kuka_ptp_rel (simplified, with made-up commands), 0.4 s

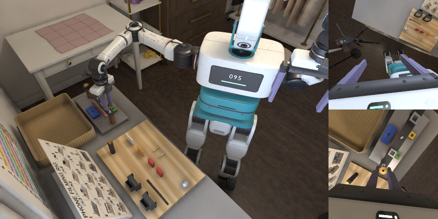R joints 86 115 -89 108 -89 87 -89, 231 -587 165, 0 0 -100, -99 14 0, 29. L joints 162 33 -118 90 147 -108 51, 325 183 536, 0 0 -100, 0 -100 0, 128. Torso joints 386. Base. Camera 915 -40 1052, -63 -22 -75, -32 95 -1

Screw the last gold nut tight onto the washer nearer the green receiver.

R: PTP_REL {A1 -0.63, A2 -0.16, A3 -1.75, A4 -0.64, A5 -0.25, A6 -2.22, A7 -1.18}
R: GRIP(19.0)
